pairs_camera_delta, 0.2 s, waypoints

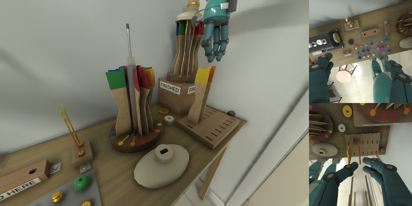R 190 -151 333, 13 92 37, 80 -32 50, 9, tips 0 -14 145, 12 13 146, -12 13 146. L -380 -75 -12, 0 89 46, 95 -15 29, 126, tips 0 75 145, 12 -74 147, -12 -74 147. Base. Head -19 27. Camera 1055, 0 -89 -45

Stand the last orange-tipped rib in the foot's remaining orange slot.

R: position x=+0 y=+5 z=+4 rotation rx=+0.0 ry=+0.1 rz=+0.0 thumb thumb_x=+0 thumb_y=+0 thumb_z=+0 index index_x=+0 index_y=+0 index_z=+0 middle middle_x=+0 middle_y=+0 middle_z=+0 | L: position x=+0 y=+0 z=+0 | base forward=+0 left=+0 turn_left=+0.0 | head pan=+0.1 tilt=-0.1
